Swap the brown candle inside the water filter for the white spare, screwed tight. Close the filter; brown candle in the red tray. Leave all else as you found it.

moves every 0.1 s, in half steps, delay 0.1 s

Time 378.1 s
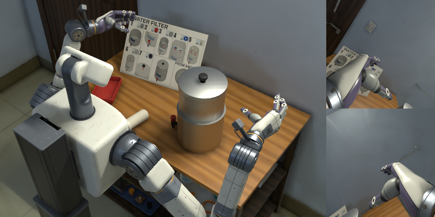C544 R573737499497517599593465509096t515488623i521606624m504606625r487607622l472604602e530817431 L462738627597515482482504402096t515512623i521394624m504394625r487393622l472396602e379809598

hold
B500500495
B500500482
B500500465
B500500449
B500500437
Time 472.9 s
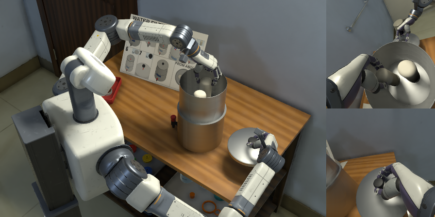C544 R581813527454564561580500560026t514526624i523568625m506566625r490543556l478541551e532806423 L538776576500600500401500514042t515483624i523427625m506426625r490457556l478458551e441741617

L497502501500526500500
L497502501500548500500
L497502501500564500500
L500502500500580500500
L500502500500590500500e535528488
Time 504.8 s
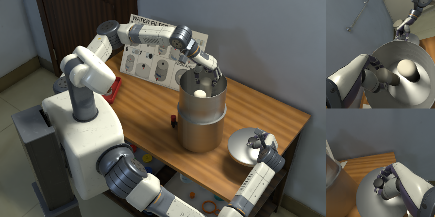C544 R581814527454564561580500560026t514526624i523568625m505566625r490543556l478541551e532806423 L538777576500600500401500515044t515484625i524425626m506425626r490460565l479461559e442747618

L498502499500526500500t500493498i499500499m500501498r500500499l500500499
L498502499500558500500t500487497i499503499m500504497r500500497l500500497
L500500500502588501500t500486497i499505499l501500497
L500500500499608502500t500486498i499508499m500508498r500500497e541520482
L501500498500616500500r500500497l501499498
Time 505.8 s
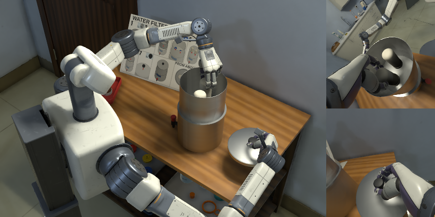C544 R582814527454564561580500560026t514526624i523568625m505566625r490543556l478541551e532805423 L538777576500600500470500595043t517483624i523425625m506426625r491460559l479460554e457753611

hold
Lt498486497i500506499
L500500500500498500500t499493499i500503500m500503499
L500500500500494500500t500501500i500499500m500499500r501501501l500501501
L500500500500470500500t500502500i500497500m500498500
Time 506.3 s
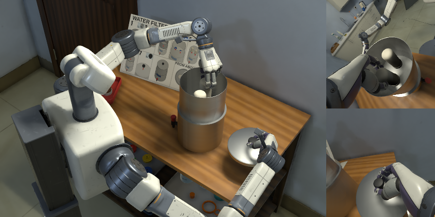C544 R581814527454564561580500560026t514526624i523568625m505566625r490543556l478541551e532805423 L537777576500600500470500595043t516483624i524425625m506425625r490459557l479459552e457753610

L500500500502434501500t500504500i499496500m500496500e451492529
L499500502500404500500t501504500i500495500m500496500
L497498501501390498500i500497500
L498496499499388497500t500501500m500497500r500500502l501500502
L499498497499390497500t499500500i500499500l501500504
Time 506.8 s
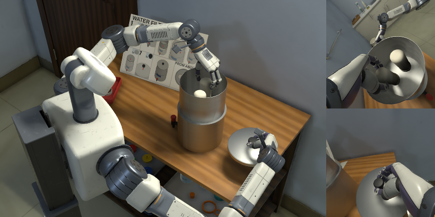C544 R581813527454564561580500560026t514526624i523568625m505566625r490543556l478541551e533806423 L537777576499600501420499560053t516488624i524420625m506420625r491460558l478460553e447751616

L501498498498410499500r499499505l500501503e478466507
L501498498498448499500r499500504l500501503
Lm501500500r500501503l500500502
Lr500500502l500500502
Lr500500502l500500502
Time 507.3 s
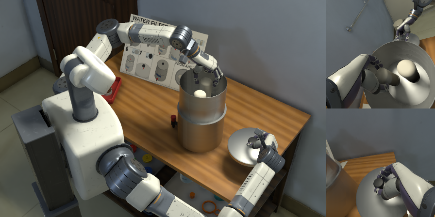C544 R581814527454564561580500560026t514526624i523568625m505566625r490543556l478541551e532806423 L538777576500600500401500514054t515488624i524419625m506419625r490460564l479461558e442745618

hold
L500500500t500497500i500502500m500502500
L500500500500502500500t500488500i500512500m500512500r500500501
L500500500500504500500
L500500500500508500500t500493500i500507500m500507500
L500500500500516500500t500496499i499499500m500499499r500500499
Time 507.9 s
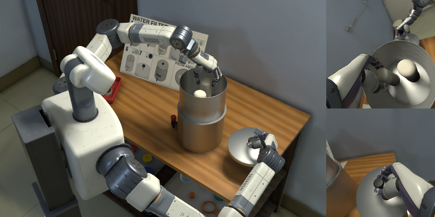C544 R581814527454564561580500560026t514526624i523568625m505566625r490543556l478541551e532806423 L538777576500600500401500515044t515484625i524425626m507425626r490460566l478461559e442746618

L497502501500542500500t500489498i499501499m499502498r500500497l501499498
L499502502500574500500t500485497i499504499m499504498
L500500500500600500500r500500497l501499497
L503500499500612500500t500486498i500509499m500509498r500500497
Re500500500 L503500499500612500500t499486498r500500497l500500498e566516467
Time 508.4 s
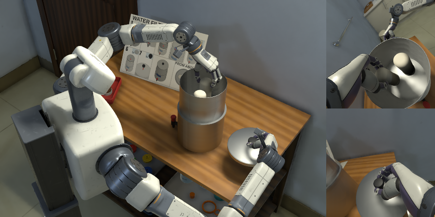C544 R581813527454564561580500560026t514526624i523568625m505566625r490543556l478541551e532806423 L537777576500600500416500554043t516482624i523424625m506424625r490460563l479460557e444750617

L501500498500602500500r500500497l500500498
L500500500500574500500m500507498r500500497l500500498
L500500500500540500500
Li499507499r500499498l500499498
hold
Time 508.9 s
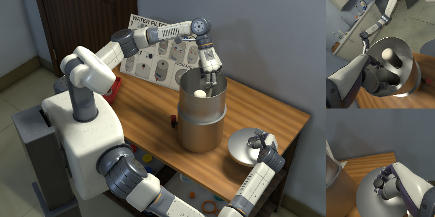C544 R581814527454564561580500560026t514526624i523568625m505566625r490543556l478541551e532806423 L537777576500600500470500595043t516483625i524425625m506425625r490460559l479460554e457753611

hold
L500500500500496500500t499489498i499505499m500505499l500500499
L500500500500486500500t500497500i500501500m500501500l500501500
L500500500500456500500t500501500i500499500m500499500l500500501
L500500500500422500500t501503500i500496500m500497500e443490534
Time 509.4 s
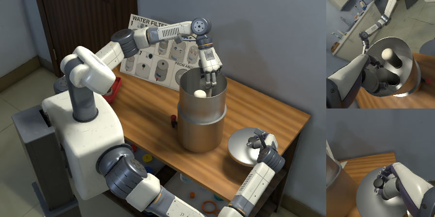C544 R581814527454564561580500560026t514526624i523568625m505566625r490543556l478541551e532806423 L537777576500600500468500595044t515483624i524425625m506425625r490459558l478459552e456753611

L500500500500396500500t501505500i500494500m500494500r500500501l500500501
L498498499500386500500t500505500i500494500r500501504l501501502
L498498499499388497500t499502500i500497500m500497500l501501504
L500498500499396497500r500501503
L500500500499426497500r500500502l500501504e486470503
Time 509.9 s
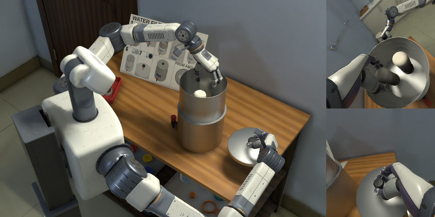C544 R581813527454564561580500560026t514526624i523568625m505566625r490543556l478541551e532806423 L537777576499600501411499546055t516489625i524418626m506419625r491460561l479460555e444748618

L501498498498462499500r500500502l500500502
Lr500500502l500500502
L500500500r500500502
L500500500500500500500
Lr499500502
Lr499499501
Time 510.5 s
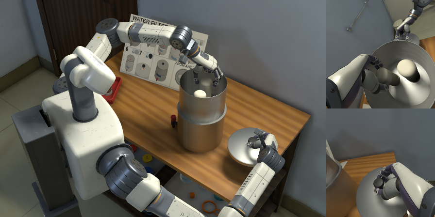C544 R581814527454564561580500560026t514526624i523568625m505566625r490543556l478541551e532806423 L538777576500600500401500515055t515488625i524418626m506419625r491460565l479461559e442745618

Lt500490500i500510500m500510500
L500500500500502500500t500488500i500512500m500512500
L500500500500506500500t500489500i500512500m500512500
L500500500500514500500t500498499i499499499m500499499
L498502499500530500500t500491498i499500499m500501498r500500498l500500498
L497502501499560502500t501485497i499503499m500503498r500500497
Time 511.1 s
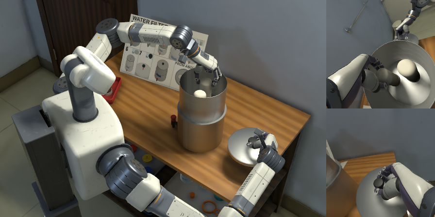C544 R581814527454564561580500560026t514526624i523568625m505566625r490543556l478541551e532806423 L538777576500600500402500518044t515484625i524426626m506426626r490460566l479461559e442745618

L499500502499588502500m500505498l501500497
L502500501500608500500t500486498i500508499m500508498r500500497
L501500498500612500500i499509499m500509498r500500497l501499498e564522471
L501500498500604500500l501499498
L501500498500588500500t499486498r500500497l500500498
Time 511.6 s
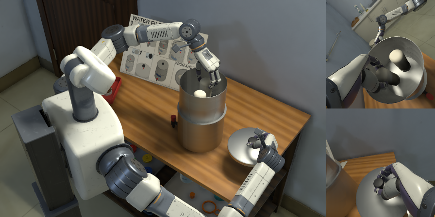C544 R581814527454564561580500560026t514526624i523568625m505566625r490543556l478541551e532806423 L537777576500600500435500576042t516482624i524425625m506425625r490460562l479460556e448751615

L500500500500556500500t499485497l500500498
hold
Lr500499498l500499498
L500500500501500498500
hold
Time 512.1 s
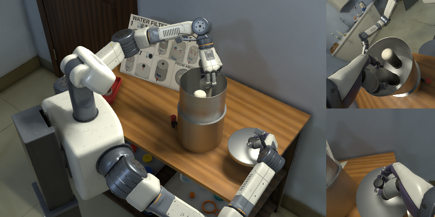C544 R581814527454564561580500560026t514526624i523568625m505566625r490543556l478541551e532806423 L537777576500600500470500596042t516483624i524425626m506426625r490460559l478460553e457752610

Li500507499r500499499l500499498
Lt498485498i500506499m500506499
L500500500500498500500t499493499i500503499m500503499l500500499
L500500500500494500500t500501500i499500500m500499500r500501501l500501501
L500500500500470500500t500502500i499498500m500498500e474494516
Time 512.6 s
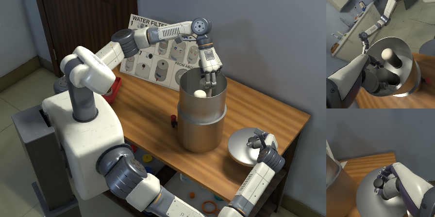C544 R581813527454564561580500560026t514526624i523568625m505566625r490543556l478541551e532806423 L537777576500600500470500595043t515483624i524425626m506425625r490458557l478458551e457752610

L500500500502434501500t501504500i499496500m500496500
L499500502500404500500t500505500i500493500m500494500r500500502l501500502
L497498501500390500500t500504500r500502503
L498498499499388497500t499501500i500497500r500500505l501501505e441468525
Rt502522494i498485495m501492497 L499498497499392497500r500500504
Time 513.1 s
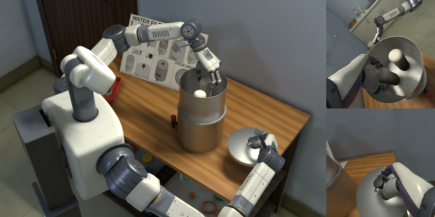C544 R581813527454564561580500560026t514526624i523568625m505566625r490543556l478541551e532806423 L537777576499600501425499566055t515489624i523419626m506419625r490460559l478459553e446750616

L501500498499412497500i500501500r500500503l500500503
L501500498498448499500r500500502l500500502
Lr500500502l500500502
hold
Rt505523493m500493498 Lr500500502
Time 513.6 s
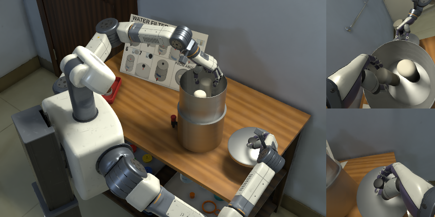C544 R581814527454564561580500560026t513525624i523567625m506566625r490543556l478541551e532806423 L538777576500600500401500514055t515488624i523419626m506418625r490460564l479460558e442744618

Lt500495500i500505500m500505500l500501501
L500500500500502500500t500488500i500512500m500512500
L500500500500504500500t500488500i500512500m500512500
L500498500500510500500t500499500i500500499m500499500
L499500502500520500500t501494499i500500499m500499499r500499499l501500499e497498501
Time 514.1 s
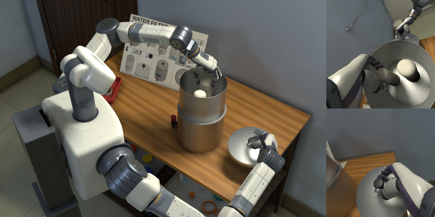C544 R581814527454564561580500560026t513525624i523567625m506566625r490543556l478541551e532806423 L538777576500600500401500516044t515484625i524425626m506425626r490460566l478461560e442744618

L499500502499548502500t501488498i499503499m500502498r500500497l501500497
L499500502500578500500t500485497i499505499m500505498
L503500499500604500500t499488498i499506499m500506498r500500497l501500497e541554487
Rt506523493 L503500499500616500500t499486498i499509499m500508499r500500497l501500497
L501500498499610502500t498486498r500500497
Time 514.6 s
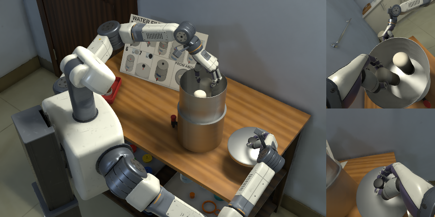C544 R581813527454564561580500560026t513525624i523567625m506566625r490543556l478541551e532806423 L537777576500600501418499557043t517482624i523424625m506424625r490460563l479461557e444749617

L501500498500598500500r500500497l500500498
L500500500500566500500i500508499m500507498r500500497l500500498
hold
L500500500499508502500
Lt497485497r499499498l500499499
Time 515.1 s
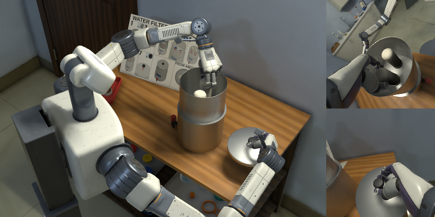C544 R581814527454564561580500560027t515525625i523567625m506566625r490543556l478541551e532805423 L537777576500600500470500595043t516483625i524425625m506425625r491460559l479461553e457753610

hold
Lt499491498i499504499m500504499r500500499
L501500498500496500500t500499500i500501500m500501500r501501501l500501501
L500500500501478498500t501502500i500498500m500498500
L502500501501444498500t501503500i500496500m500496500r500500501
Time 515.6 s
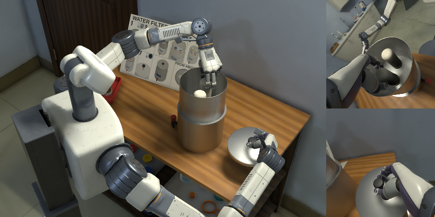C544 R581813527454564561580500560027t515525625i523567625m506566625r490543556l478541551e532805423 L537777576500600500470500595044t515484624i524425625m506425625r491460558l479460552e458754610

L501500503502412501500t501505500i500493500m500494500r500500501l501500501e439488536
L497500501500392500500t500504500r500500502l500500502
L497498501500388500500t499502500i500497500r499499504l500499504
L498498499499390497500t499500500r499499504l500500504
L501498498499404497500t499499500r499500503l500500503e476464507
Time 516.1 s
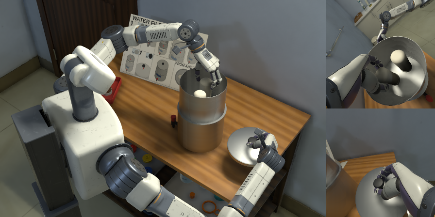C544 R581813527454564561580500560027t515525625i523567625m506566625r490543556l478541551e532806423 L537777576499600501417499556055t516489625i524418625m506419625r491461561l479461555e445751617

L501498498499436497500r500500502
Lr500500502l500500502
hold
Rt503523493i498487496 Lr500500502
hold
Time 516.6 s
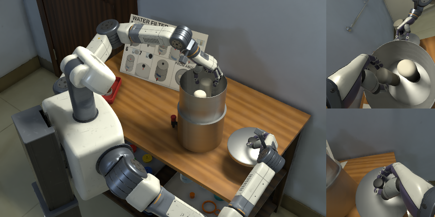C544 R581813527454564561580500560027t515525625i523567625m506566625r490543556l478541551e532806423 L538777576500600500401500514055t515488625i524418625m506419625r490460565l478461559e442746618

hold
hold
L500502500500502500500t500495500i500505500m500505500
L500502500500504500500t500488500i500512500m500512500
L500500500500510500500t500488500i500512500m500512500
L500498500500522500500t500499500i499500500m500499500
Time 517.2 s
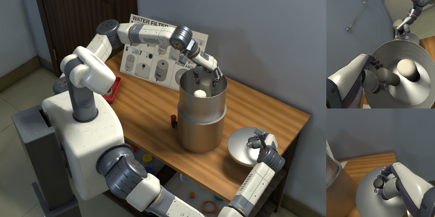C544 R581814527454564561580500560027t514525625i523567625m506566625r490543556l478541551e532806423 L538777576500600501401500516046t515484625i524423626m506423625r490460566l478461559e442746618

L498500499499552502500t500494498i499500499m500500498r500499499l501500499
L500500500499582502500t501488498i499502499m500503498r500500497l501500497
L500500500499606502500t500486498i499506499m500506498
L500498500500616500500t500488498r500500497
Re498500499 L501498498498610499500t499486498i499509499m500509499r500500497l501500498e567514466
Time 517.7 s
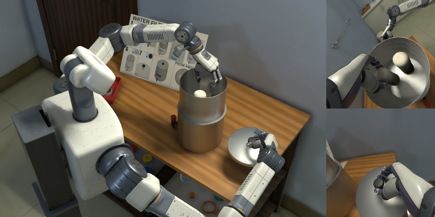C544 R581813527454564561580500560027t514525625i523567625m506566625r490543556l478541551e532806423 L537777576499600500419499558044t516482624i524424625m506424625r490460564l479461557e445751617

L501500498498596499500r500500497l501500498
L501498498500562500500m500508498r500500497l500500498
L500500500500530500500t499485497i500507499r500500497l500500498
hold
Lt498485497r500499498l500499498
